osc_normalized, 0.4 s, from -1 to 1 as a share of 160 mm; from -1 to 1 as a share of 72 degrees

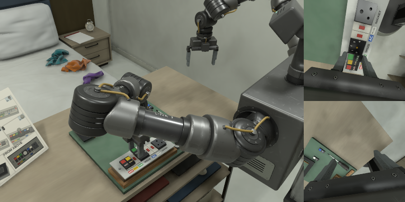R 510 -188 252, 0 0 -100, -62 -78 0, 110. L 419 314 104, 0 -1 -100, -100 7 0, 43. Base. Camera -124 779 848, 57 -58 -59, -71 -70 0

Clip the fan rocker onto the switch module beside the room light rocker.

[0.000, 0.000, 0.000, 0.000, 0.000, 0.000, -1.00, -0.011, 0.045, -0.046, 0.000, 0.000, 0.000, 0.40, 0.000, 0.000, 0.000]
